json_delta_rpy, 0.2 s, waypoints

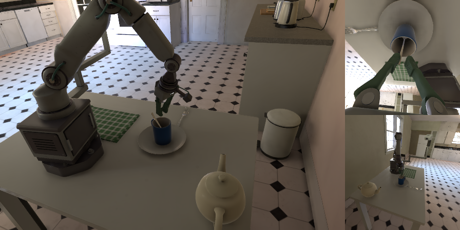R 354 123 163, -27 16 -95, -51 -86 0, 13. Camera 540 -561 601, -17 82 -55, 98 18 -5

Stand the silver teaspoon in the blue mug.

{"arm": {"position": {"x": 3.9, "y": -2.1, "z": 27.7}, "rotation": {"roll": 0.0, "pitch": 0.3, "yaw": 0.1}, "grip": 0.12}}
